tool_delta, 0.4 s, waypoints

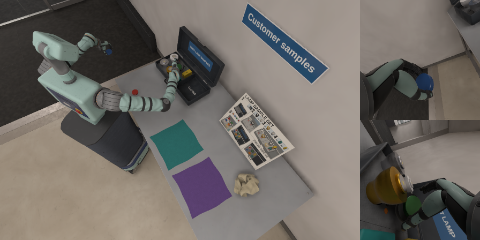R -40 1111 1026, 32 76 57, -24 -52 82, 81, tips 13 -11 103, 18 87 105, 3 89 106. L -597 1035 1125, 0 100 0, -48 0 -88, 44, tips 13 -11 104, 18 -67 105, 3 -69 106. Base. Camera 1207, -1 90 44, 100 2 0

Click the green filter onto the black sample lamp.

R499499532500500500500t500500500i500501500m500499499 L500500500500500500485t501483497i499511499m500506499 B500500500
